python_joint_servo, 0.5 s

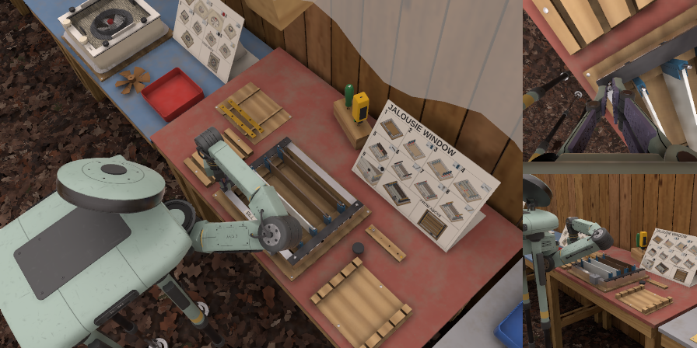R joints 60 112 -56 142 -50 92 29, 447 92 94, 0 0 -100, 87 -49 0, 8. Torso joints 585. Base. Camera 140 -767 1520, 25 47 -85, 77 -63 -12
arm.servo_j([1.040, 1.949, -0.973, 2.474, -0.879, 1.604, 0.508])
arm.gripper.move(0.008)
torso.move(0.585)
base.move(0.000, 0.000, 0.000)

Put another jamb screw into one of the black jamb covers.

arm.servo_j([1.049, 1.937, -0.980, 2.497, -0.902, 1.585, 0.514])
arm.gripper.move(0.000)
